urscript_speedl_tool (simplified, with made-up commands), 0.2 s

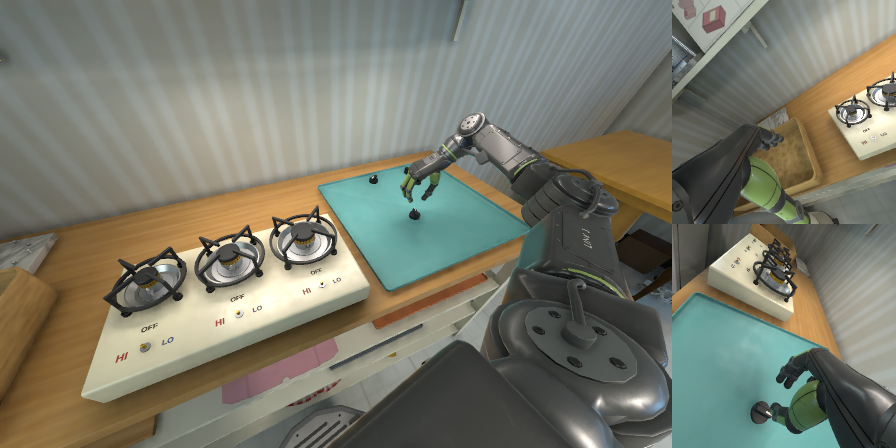R 250 410 561, 0 100 -1, -100 0 -3, 28, tips 15 25 124, 24 68 125, 7 68 125, -10 40 66, -22 39 60. L -478 72 -45, 0 100 0, 52 0 -85, 96, tips 15 12 123, 21 -106 124, 4 -106 125, -13 -107 122, -28 -104 102. Base. Head -32 43. Camera 1362, 0 68 73, 100 0 0

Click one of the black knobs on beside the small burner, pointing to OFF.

right: speedl(in_tool([-0.024, -0.061, 0.074, 0.00, -0.02, -0.04]), a=5)
right: rq_move(182)
right: set_thumb([0.000, 0.000, 0.000])
right: set_index([0.000, 0.000, 0.000])
right: set_middle([0.000, 0.000, 0.000])
right: set_ring([0.000, 0.000, 0.000])
right: set_little([0.000, 0.000, 0.000])
left: speedl(in_tool([0.000, 0.000, 0.000, 0.00, 0.00, 0.00]), a=5)
left: rq_move(0)
left: set_thumb([0.000, 0.000, 0.000])
left: set_index([0.000, 0.000, 0.000])
left: set_middle([0.000, 0.000, 0.000])
left: set_ring([0.000, 0.000, 0.000])
left: set_little([0.000, 0.000, 0.000])
set_base([0.000, 0.000, 0.00])
set_head([0.00, 0.00])
